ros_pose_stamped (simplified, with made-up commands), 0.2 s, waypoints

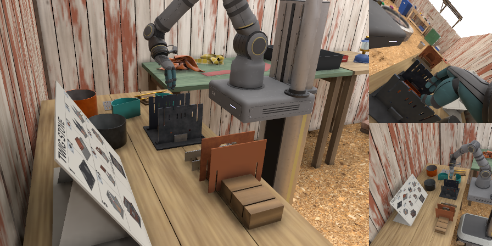R 376 -5 169, -3 17 -98, -1 98 17, 17, tips 13 25 104, 17 55 105, 3 54 105. Base. Camera 717 997 497, -34 -85 -41, -93 36 3
pose: {position: {x: 0.3758, y: -0.0050, z: 0.1686}, orientation: {x: 0.008, y: -0.996, z: -0.087, w: 0.013}}
gripper: {position: 0.0172}
thumb: {thumb_x: 0.0125, thumb_y: 0.0247, thumb_z: 0.1040}
index: {index_x: 0.0172, index_y: 0.0546, index_z: 0.1050}
middle: {middle_x: 0.0032, middle_y: 0.0544, middle_z: 0.1050}
base: {forward: 0.0000, left: 0.0000, turn_left: 0.000}

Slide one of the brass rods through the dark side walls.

pose: {position: {x: 0.3753, y: -0.0050, z: 0.1717}, orientation: {x: 0.008, y: -0.996, z: -0.088, w: 0.014}}
gripper: {position: 0.0173}
thumb: {thumb_x: 0.0132, thumb_y: 0.0248, thumb_z: 0.1041}
index: {index_x: 0.0172, index_y: 0.0548, index_z: 0.1048}
middle: {middle_x: 0.0033, middle_y: 0.0545, middle_z: 0.1050}
base: {forward: 0.0000, left: -0.0001, turn_left: 0.000}
